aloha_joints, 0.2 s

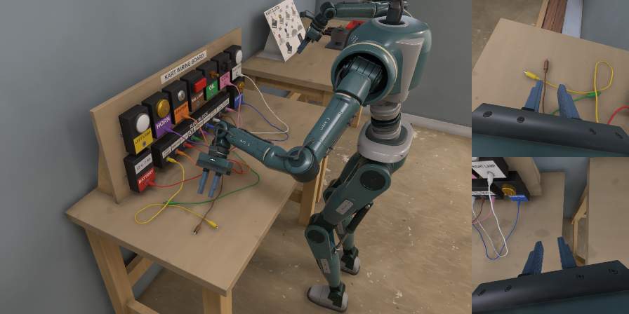R joints 103 88 -102 122 80 -62 21, 441 -362 279, 49 13 -86, 26 -96 1, 28. L joints 16 51 -24 93 13 -102 104, 411 529 91, -2 67 -75, 100 1 -1, 28. Torso joints 458. Base. Camera -104 1259 882, 39 -71 -59, -88 -48 -1
[0.281, 0.891, -0.421, 1.625, 0.220, -1.773, 1.813, 0.26, 1.803, 1.541, -1.784, 2.130, 1.400, -1.088, 0.365, 0.25, 0.458, 0.000, 0.000, 0.000]

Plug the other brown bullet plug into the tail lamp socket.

[0.269, 0.887, -0.388, 1.495, 0.222, -1.706, 1.832, 0.26, 1.803, 1.541, -1.784, 2.129, 1.399, -1.088, 0.365, 0.25, 0.458, 0.000, 0.000, 0.000]
